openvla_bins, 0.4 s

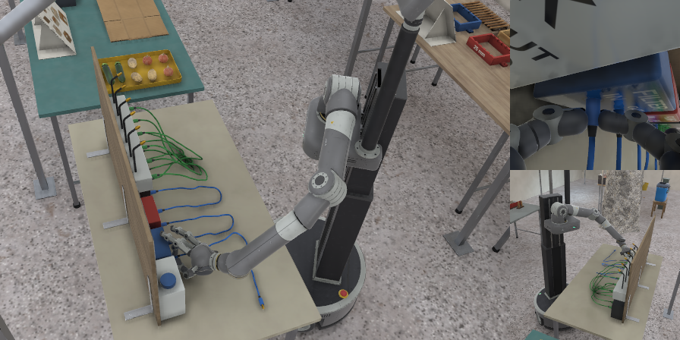R -294 313 1854, -87 -2 50, -13 -96 -26, 8, tips 0 -19 157, 30 98 175, 0 12 160, -30 94 176. Base. Camera 2454, 9 -68 -73

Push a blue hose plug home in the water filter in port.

127 128 128 128 128 128 20 128 112 136 128 128 128 128 153 144 128 128 128 128 128 128
